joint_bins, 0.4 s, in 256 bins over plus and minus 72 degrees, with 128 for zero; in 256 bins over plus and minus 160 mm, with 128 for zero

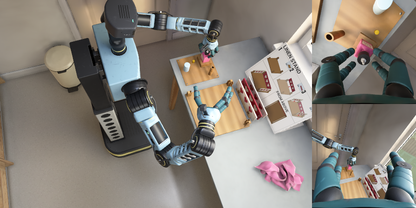R joints 16 52 53 117 -54 89 -131, 347 -335 537, 54 84 -7, 78 -47 41, 112, tips 19 -66 131, 19 66 131, -19 66 131, -19 -66 131. L joints 60 4 -46 59 -139 103 157, 571 65 119, 1 0 -100, -49 87 0, 40, tips 19 28 131, 19 -28 131, -19 -28 131, -19 28 131. Torso joints 742. Base. Camera -4 -662 1475, 12 34 -93, 95 -31 1

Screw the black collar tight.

128 128 128 128 128 128 128 255 128 128 128 128 128 128 128 128 128 128 128 128 128 128 128 128 128 128 128 53 128 123 128 128 133 128 128 132 128 128 123 128 128 128 128 128
